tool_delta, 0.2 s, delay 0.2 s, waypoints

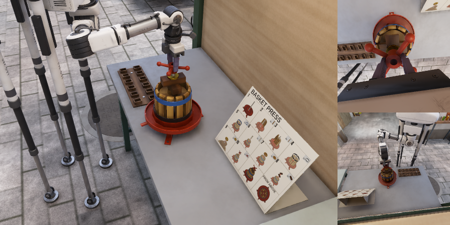R 12 737 1190, 0 100 0, 47 0 -88, 38. Base. Camera 1798, -1 64 77, 100 1 0

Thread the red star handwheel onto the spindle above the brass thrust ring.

R500500504500500500462 B500501500
